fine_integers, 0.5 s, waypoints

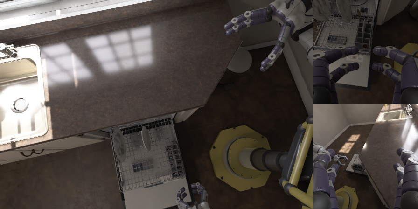R 598 -284 1133, 43 81 -40, 83 -53 -18, 202, tips 29 -117 235, 29 116 235, -29 116 235, -29 -116 235. L 437 428 476, 48 -46 -75, -70 -72 0, 42, tips 30 34 210, 29 -34 210, -29 -34 211, -29 34 211. Camera 756 275 1892, 10 -19 -98, -89 -45 0
59757,-28415,113267,-19820,-9347,-11457,20170,2948,-11660,23465,2948,11638,23471,-2948,11638,23471,-2948,-11636,23472,43693,42835,47607,25109,-10175,9603,4216,2964,3396,21041,2948,-3380,21046,-2948,-3375,21051,-2948,3351,21050

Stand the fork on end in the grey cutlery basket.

59756,-28412,113307,-19824,-9349,-11460,20170,2948,-11659,23465,2948,11634,23473,-2948,11634,23473,-2948,-11634,23473,42596,44485,49679,25174,-10079,9628,4220,2962,3389,21041,2948,-3390,21037,-2948,-3323,21034,-2948,3300,21076
